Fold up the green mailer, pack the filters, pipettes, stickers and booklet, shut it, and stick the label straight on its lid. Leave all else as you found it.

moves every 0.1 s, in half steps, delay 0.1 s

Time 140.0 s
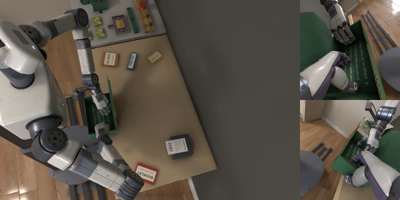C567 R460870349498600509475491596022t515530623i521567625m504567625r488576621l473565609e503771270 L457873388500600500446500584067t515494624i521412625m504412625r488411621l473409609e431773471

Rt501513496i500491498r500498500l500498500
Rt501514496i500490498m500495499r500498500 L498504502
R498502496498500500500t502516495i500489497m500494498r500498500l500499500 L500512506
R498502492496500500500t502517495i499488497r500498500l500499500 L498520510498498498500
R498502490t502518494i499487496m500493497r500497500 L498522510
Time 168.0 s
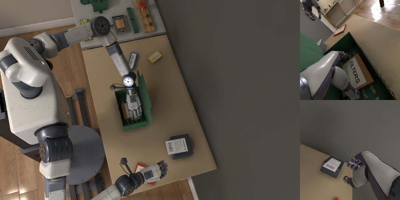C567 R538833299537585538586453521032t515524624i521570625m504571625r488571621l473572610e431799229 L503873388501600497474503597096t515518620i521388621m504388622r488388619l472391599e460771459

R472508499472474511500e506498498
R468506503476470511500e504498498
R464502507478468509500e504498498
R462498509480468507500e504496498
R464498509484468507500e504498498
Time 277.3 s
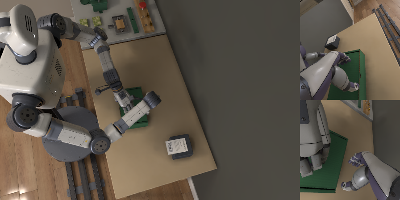C567 R528846382501597476515524596063t515507625i521584625m504585625r488587622l473580609e466803321 L490847385497600503436495577074t515496624i521408625m504405625r488404622l472406608e451818477

R504494440527528475500t500509500i500488500m500488500r500488500l500496500 L527496587498520500500t500486500i500513500m500512500r500512500l500512501
R504498442527528477500t500509500i500493500m500489500r500488500l500496500 L529504591498520498500t500493500i500513500m500512500r500512500l500511500
R504500442527528477500t500509500i500495500m500495500r500495500l500497500 L531506591498520498500t500497500i500505500m500511500r500511500l500504500
R504500442529528475500t500501500i500498500m500499500r500496500 L531506591496522498500t500498500i500505500m500505500r500505500l500503500
R502500442527528475500t500505498i500494499m500497499l500499500 L529506591496522500500m500504500r500504500
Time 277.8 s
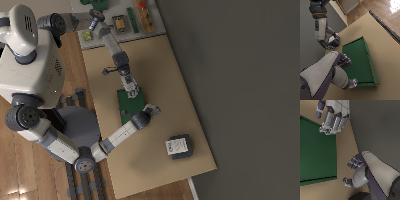C567 R530844367520598497541494591036t515520625i521571625m504570625r488572621l473572609e449813302 L498846408499600502452498587046t515484624i521423625m504423625r488423622l473422609e448805498

R502500440527528477500t500502499i500499500m500499500 L529506591498520500500t500501500i500500501m500501500
R504500442527528477500t500507499i500498500m500498500 L527504583498518498500t500497500i500502500m500503500
R504502442527528475500t500502501i500502501m500500501 L518504555498512498500t500500499i500501500m500501500
R504502444527528475500t500502500i500499500m500499500 Lt500495499i500504499m500501499
R502502444527526475500t500500501i500501500m500501500 Lt500499500i500500499m500499500
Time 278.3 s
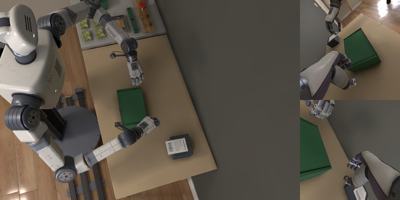C567 R531843352543589513557462573029t515524624i521569626m504569626r488570622l473572609e429821292 L504847427500600500465501594041t515482624i521426625m504426625r488425622l473423609e443793510

R502502444529528475500 Li500499500m500499500
R504502442529528475500 Lm500500501
R504502446527528475500 L500500500
R504502446527528475500
R504502446527528477500
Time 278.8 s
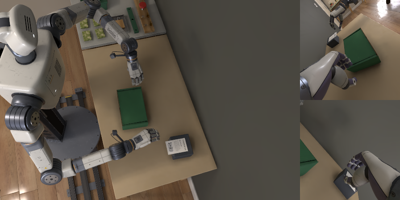C567 R533843338566573520560434545030t515525625i521569625m504570625r488570622l473572609e412825290 L504847427500600500465500594040t515481624i521425625m504426626r488425622l473423609e443793510

R506506444527528477500
R510512448527528475500
R522530457525526479500
R535550469519520483500
R542564488510512488500
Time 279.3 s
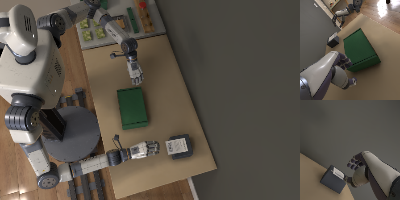C567 R537846325583553517552415513030t515525625i521569625m504570625r488570622l473572609e409823285 L504847427500600500465500594040t515481624i521425625m504426626r488425622l473423609e443793510

R542566502
R528544505500500500500
hold
hold
hold
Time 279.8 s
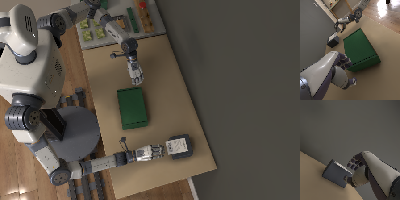C567 R544857324585550516549413509030t515525625i521569625m504570625r488570622l473572609e420823289 L504847427500600500465500594040t515481624i521425625m504426626r488425622l473423609e443793510

hold
hold
L500500500
R498498500 L496500500
hold
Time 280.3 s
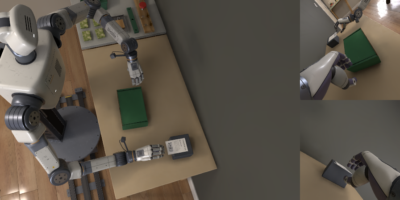C567 R544857324585550516549413509030t515525625i521569625m504570625r488570622l473572609e420823289 L504847427500600500465500594040t515481624i521425625m504426626r488425622l473423609e443793510

hold
hold
R520502505
R540502507
R546502510500498500500
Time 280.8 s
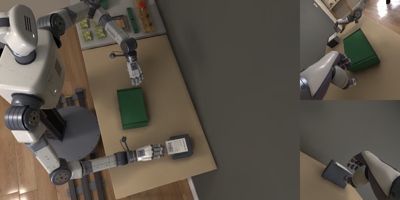C567 R546857325585550516549413509030t515525625i521569625m504570625r488570622l473572609e421823289 L504847427500600500465500594040t515481624i521425625m504426626r488425622l473423609e443793510

R540504509
R532500505 L500498498
R526498505
R514500503 L500500500500502500500
hold
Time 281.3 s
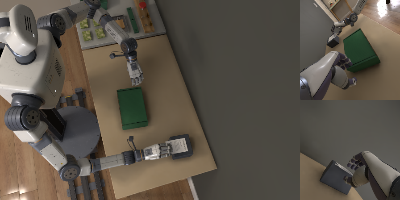C567 R555857326585550516549413510030t515525625i521569625m504570625r488570622l473572609e431821294 L504847426500600500465500594040t515481624i521425625m504426626r488425622l473423609e443793510

R500500500 L500500500
hold
hold
Rt500507500i500495500m500495500r500495500l500495500
hold
Rt500506500i500495500m500495500r500495500l500495500
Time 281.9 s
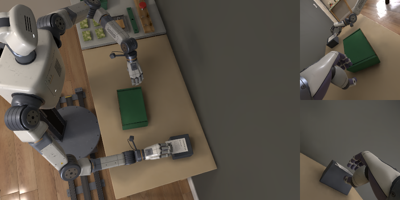C567 R555857326585550516549413510028t515526625i521568625m504569625r488569622l473571609e432821294 L504847426500600500466500594040t515481624i521425625m504426626r488425622l473423609e443793510

Rt500506500i500495500m500495500r500495500l500495500
Rt500506500i500495500m500495500r500495500l500495500
Rt500506500i500494500m500494500r500495500l500495500
Rt500506500i500494500m500494500r500495500l500495500
Rt500506500i500494500m500494500r500495500l500495500
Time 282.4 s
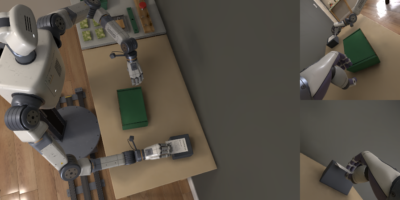C567 R555857326585550516549413510009t515536625i521560626m504560626r488561622l473562609e432821294 L504847426500600500466500594040t515481624i521425625m504426626r488425622l473423609e443793510

Rt500505500i500494500m500494500r500495500l500495500
Rt500504499m500494499r500495500l500495500
Rt500506498i500497499m501499499r500493500l500494500
Rt501511496i499496498m501499498
Rt501514495i499494497m501498498r500498499
